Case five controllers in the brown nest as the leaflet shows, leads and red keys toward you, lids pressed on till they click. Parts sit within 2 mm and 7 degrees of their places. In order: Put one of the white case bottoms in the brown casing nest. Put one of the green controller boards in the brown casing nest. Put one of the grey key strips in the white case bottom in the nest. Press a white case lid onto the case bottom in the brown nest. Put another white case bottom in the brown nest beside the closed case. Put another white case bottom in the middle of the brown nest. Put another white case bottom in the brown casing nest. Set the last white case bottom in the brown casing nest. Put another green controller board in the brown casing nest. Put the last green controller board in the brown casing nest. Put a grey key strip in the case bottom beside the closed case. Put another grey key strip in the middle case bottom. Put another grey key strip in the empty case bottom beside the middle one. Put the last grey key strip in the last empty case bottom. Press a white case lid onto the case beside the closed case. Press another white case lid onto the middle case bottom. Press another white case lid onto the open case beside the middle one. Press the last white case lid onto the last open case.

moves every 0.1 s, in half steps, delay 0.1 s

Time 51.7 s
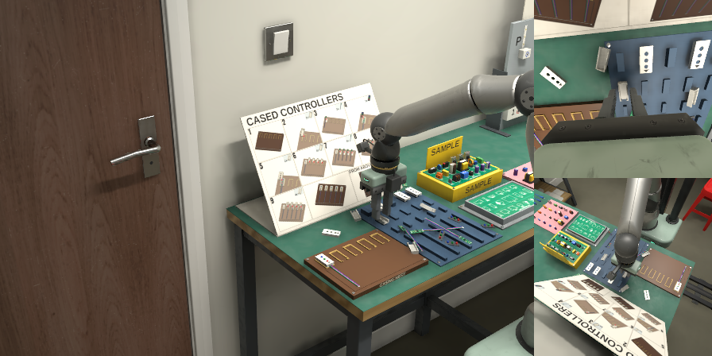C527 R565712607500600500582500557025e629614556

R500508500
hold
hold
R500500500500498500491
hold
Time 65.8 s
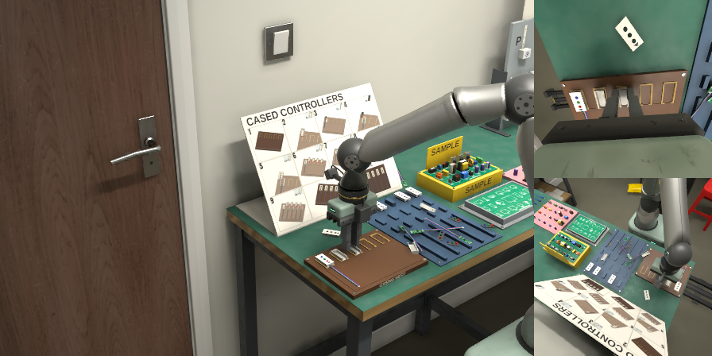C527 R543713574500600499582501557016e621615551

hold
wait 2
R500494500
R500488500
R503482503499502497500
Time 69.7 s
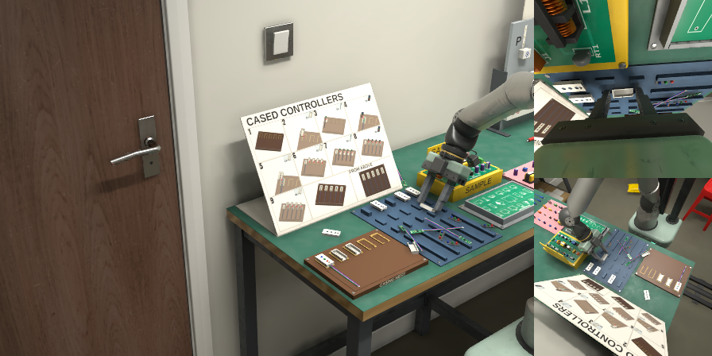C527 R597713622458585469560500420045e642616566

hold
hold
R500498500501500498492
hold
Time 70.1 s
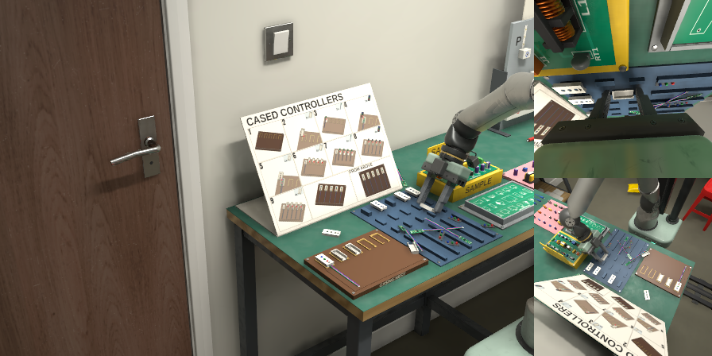C527 R597714622458585469560500420045e642616566

R500500500
hold
R500500500500500500494
hold
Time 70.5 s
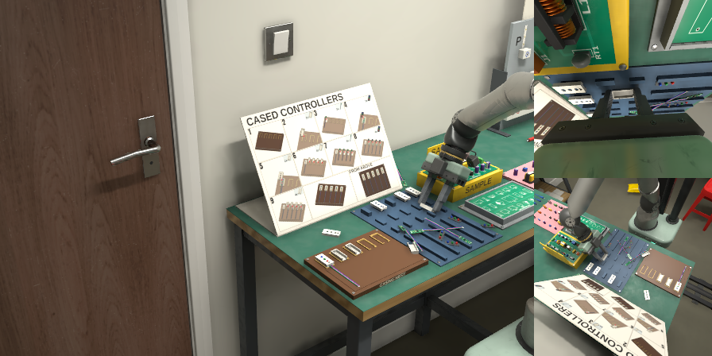C527 R597714622459586469560500420038e642616566

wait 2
R500494500
R498486499
R495480496
R489480489503500499500
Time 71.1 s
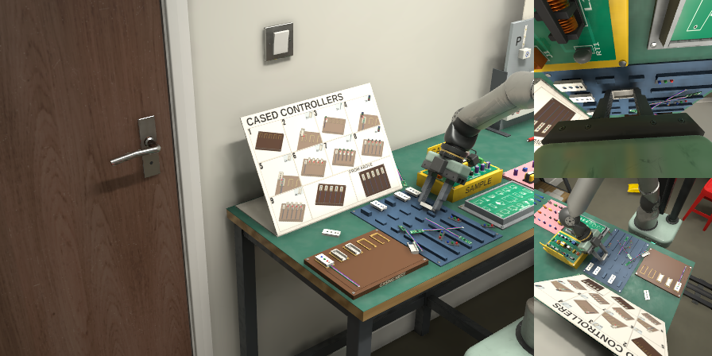C527 R597712622459586469560500420038e642616565

R471486471507500492500
R450492452510500485500
R430496433514502480500
R416496419519502475500
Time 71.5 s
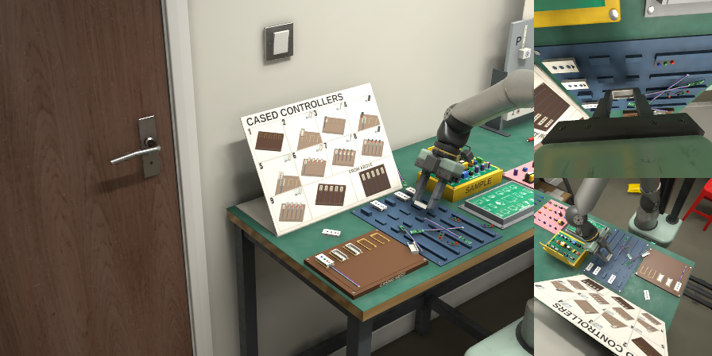C527 R591709615464589473560500420038e641613557

R409496414519502473500
R409496414519502475500
R411496415519502475500
R413496416519502475500
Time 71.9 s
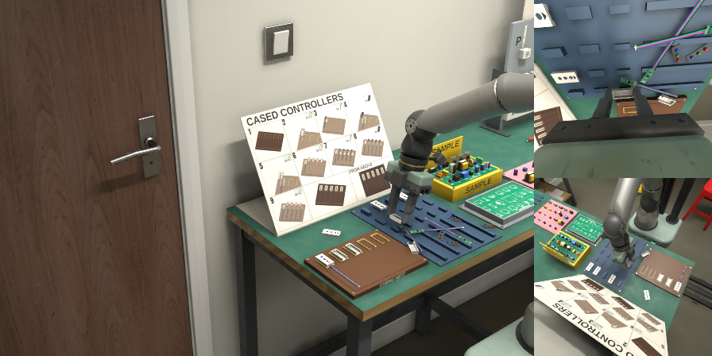C527 R571709597482598487559500419038e637611546

R424500427517502479500
R441502444513502484500
R464506466506502490500
R483512484
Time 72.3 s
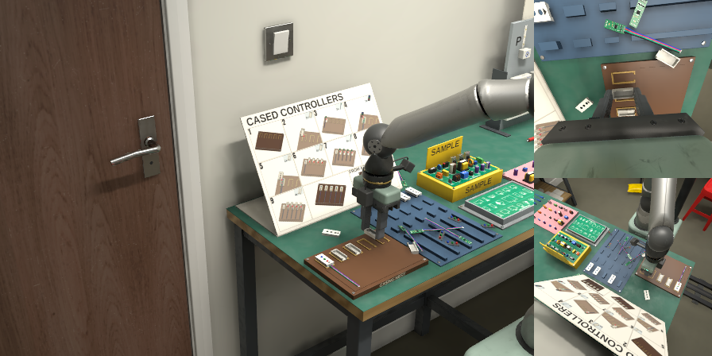C527 R555708581499600500558501418038e629612545

R496512494
R501510498500500500500
hold
hold
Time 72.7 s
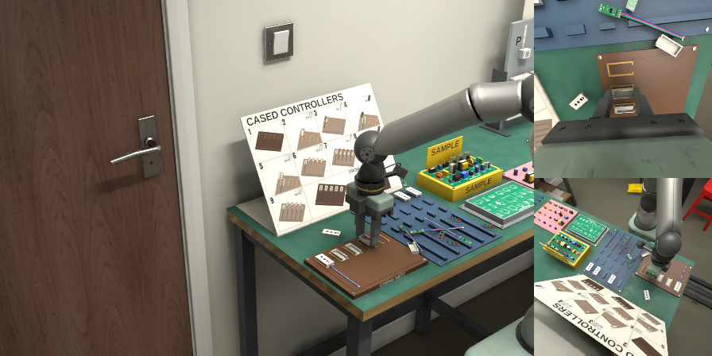C527 R553711579500600500557500418038e627612546

hold
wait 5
R500502500500502500500
R500508500
R500510500
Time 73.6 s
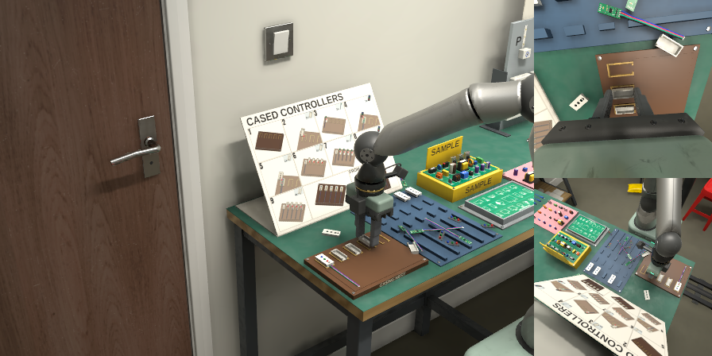C527 R553711579500600501557500418038e627612546

R500508500
R500506500
hold
hold
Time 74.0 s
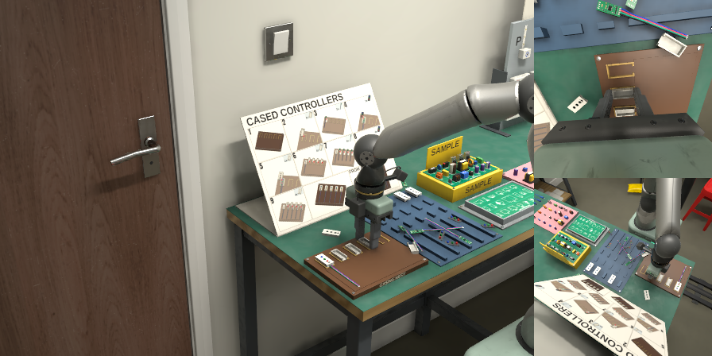C527 R553713579500600501557500418038e626613546

hold
R500500500500500500510
R500500500500500500505
hold
hold
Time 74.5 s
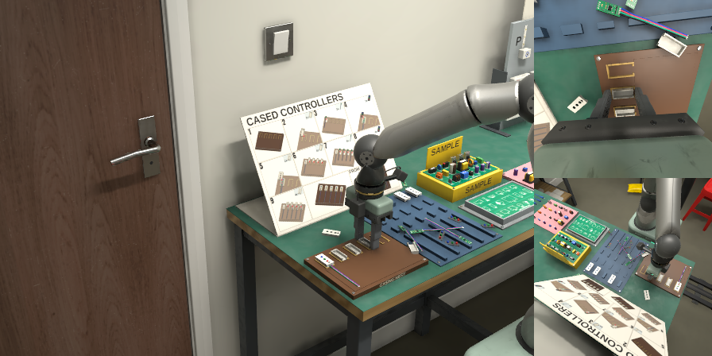C527 R553713579500600501557500418043e626613546

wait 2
R500494500
R500488500
R500482500500496500500
R502482501500488500500
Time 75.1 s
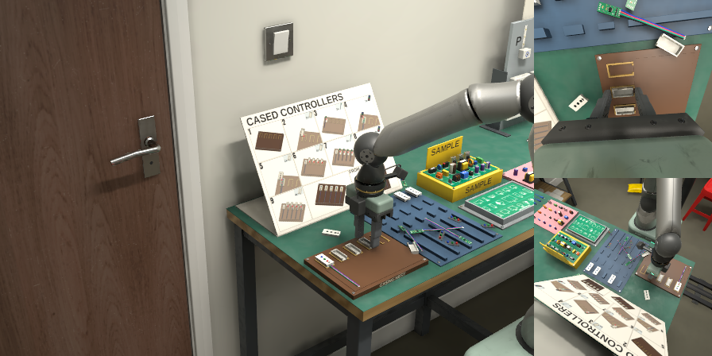C527 R553712579500600501557500418043e627613546

R507486499499466502500
R512494496499442502500
R517496496502420501500
R519496495500404500481
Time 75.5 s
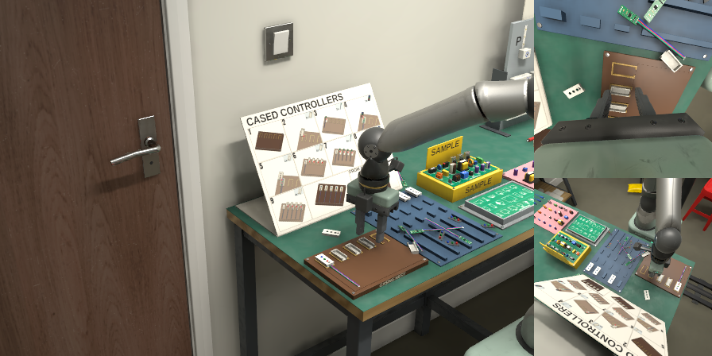C527 R554709578499600500576501435043e629612544

R521496496500396500500
R521496496499396502500
R524496494499396502500
R523496496500396500500
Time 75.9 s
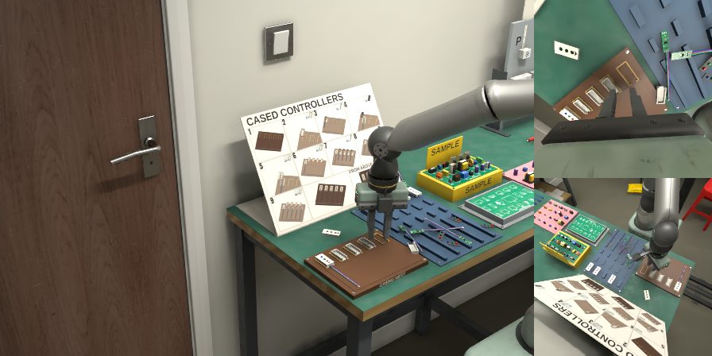C527 R559708577498600500599502516024e633611542

R521498496498396499500
R521496496498396499500
R522496494500396500500
R522496494500396500500
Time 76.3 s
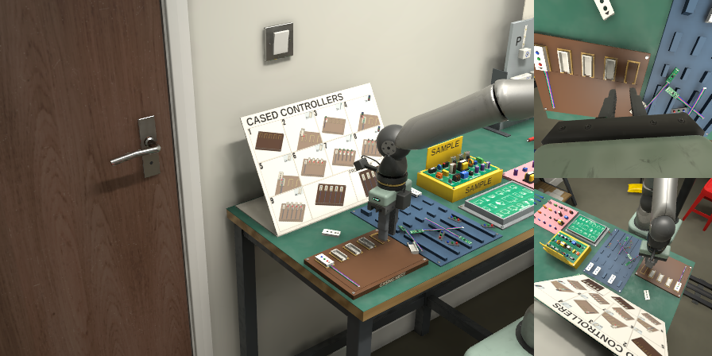C527 R564707576499600498565502576024e637610539

R521496496498396499500
R523496496498396499500
R523498496500396500500
R522496494501396498500
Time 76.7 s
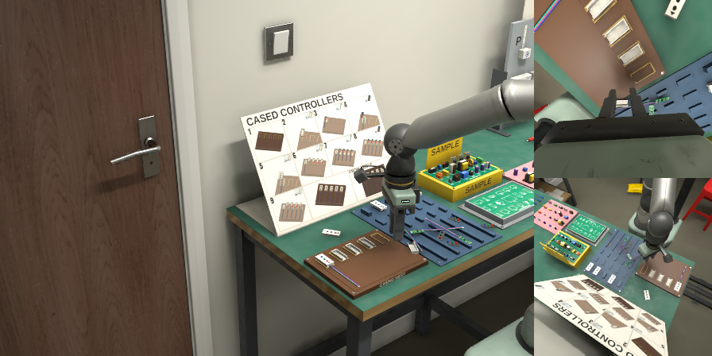C527 R569706575501600497491503600024e639609536

R521496496501396498500
R521496496499396497500
R523496496499396497500
R521496496500400500500
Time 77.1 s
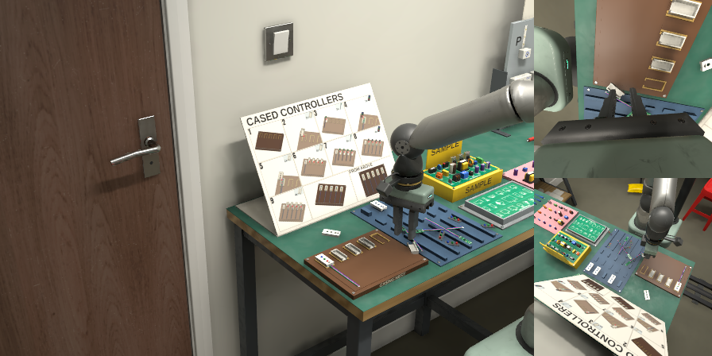C527 R574705574504600499422504563024e642609533

R519498495500412500500
R515502495501430498500
R507508499501458498500
R504512500500480500500
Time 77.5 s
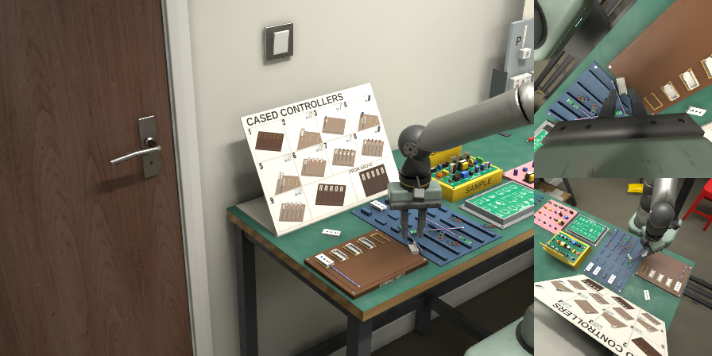C527 R578705573504600502400504498024e645608529

R502512501
R502508501
R500504500500500500500
hold
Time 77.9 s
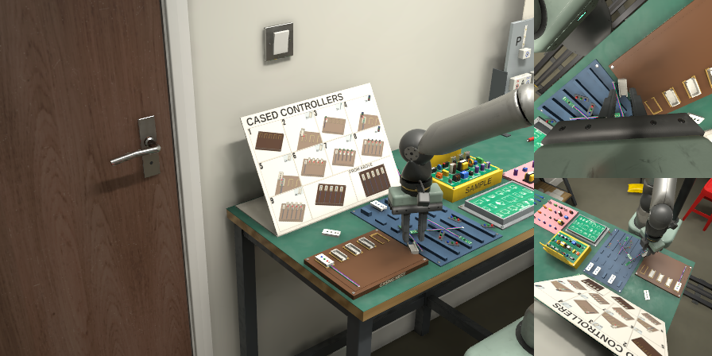C527 R578708573504600502400504492024e645608529

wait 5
R500502500
R502506501
R502512501
R500516500
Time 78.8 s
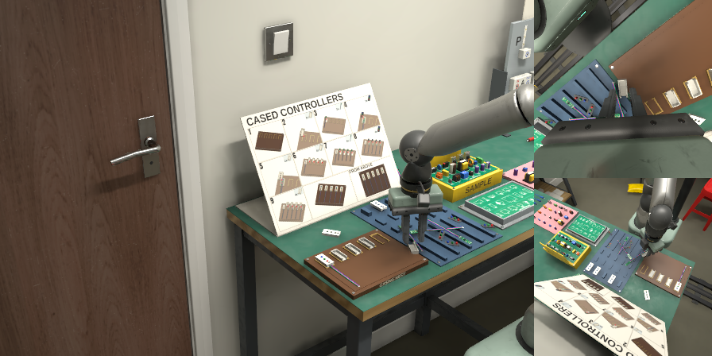C527 R578708573504600502400504492024e644608529

R501520498
R501518498
R500512500
R500508500
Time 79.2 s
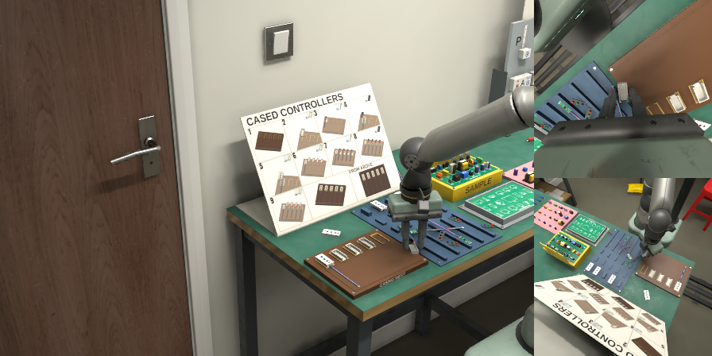C527 R579712573504600502400504492024e643609531

hold
hold
R500500500500500500492
hold
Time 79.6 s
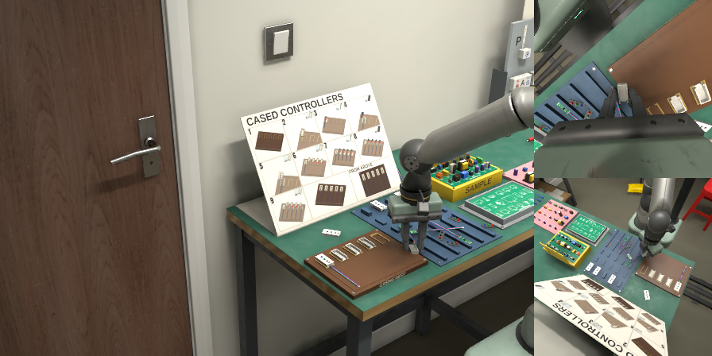C527 R579713573504600502400504492022e643609532

R500500500500500500496
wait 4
R500498500
R500496500
R500494500
hold
hold
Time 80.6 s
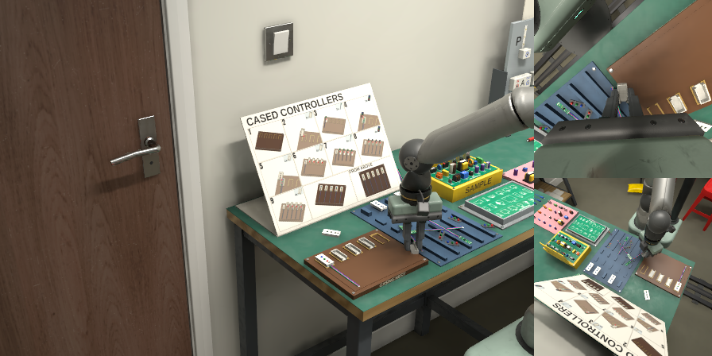C527 R578713573504600502400504492016e643609531

hold
R502494501500500500490
R504494500
R506494500
R511492500
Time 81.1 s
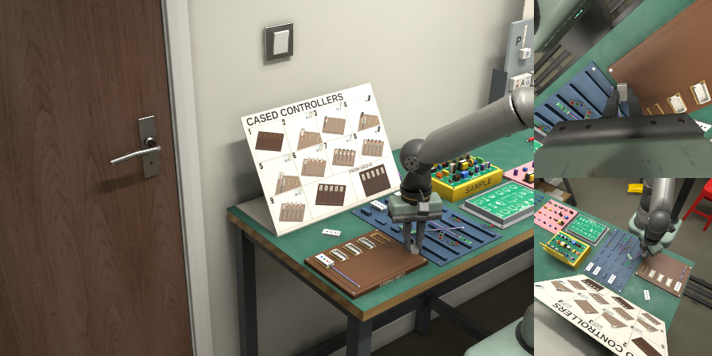C527 R579713573504600502400504492016e643609531

R515492500
R518492498
R520492499
R520492497
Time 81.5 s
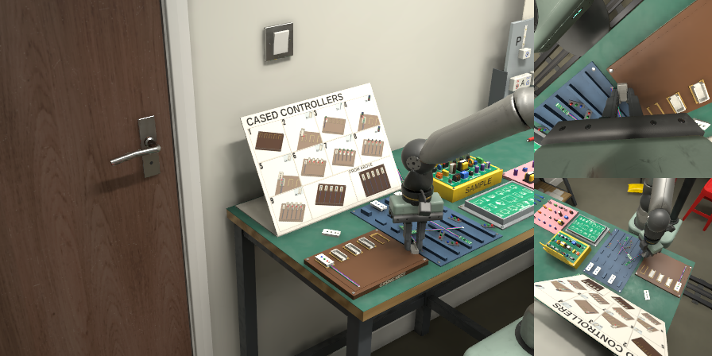C527 R579713573502600502400502492016e644609530

hold
hold
hold
hold
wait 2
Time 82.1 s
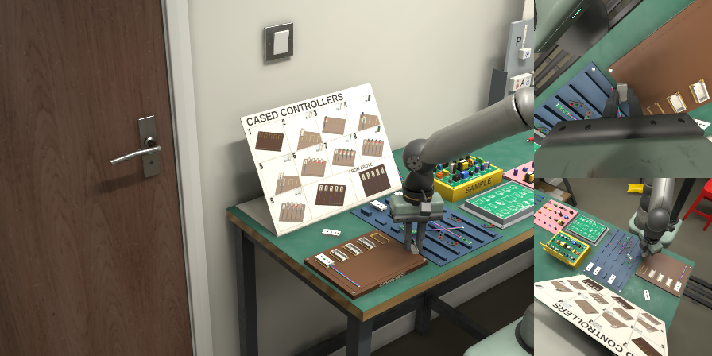C527 R579713573501600502400502493016e644608530

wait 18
R518492498
hold
hold
hold
hold
hold
hold
hold
